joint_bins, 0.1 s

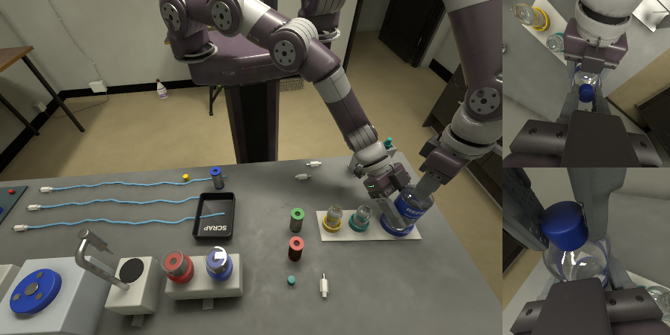R joints -47 84 14 43 56 -25 -40, 578 252 63, 76 31 -57, 39 -92 2, 62. L joints 7 51 18 62 1 48 -164, 572 252 166, 1 -1 -100, -40 92 -1, 26. Torso joints 798. Base. Camera 793 -141 596, -66 7 -75, 19 98 -7

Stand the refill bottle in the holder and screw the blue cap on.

128 129 128 128 128 128 127 144 128 128 128 128 128 129 128 0 128 128 128 128
